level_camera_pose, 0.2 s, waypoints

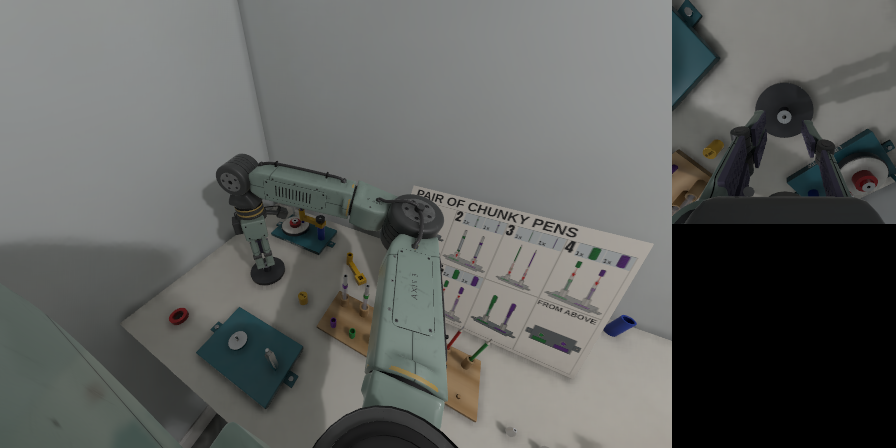R -203 468 427, 0 100 0, -36 0 93, 45. Base. Camera 1344, 0 64 77, 100 0 0
R449617357500600500464500593045 B500500500

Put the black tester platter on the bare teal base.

R449618357
